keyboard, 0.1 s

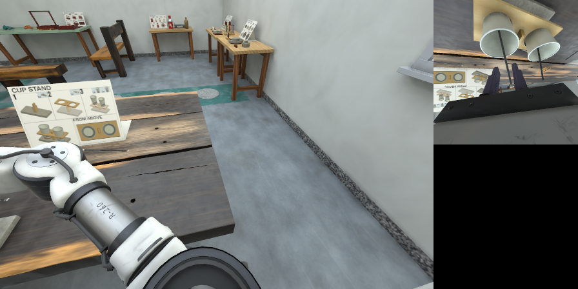R -723 342 150, -41 81 43, -73 0 -69, 27. Base. Camera 557, 0 68 73, 100 0 0

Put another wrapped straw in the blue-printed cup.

> d2 r5 s2
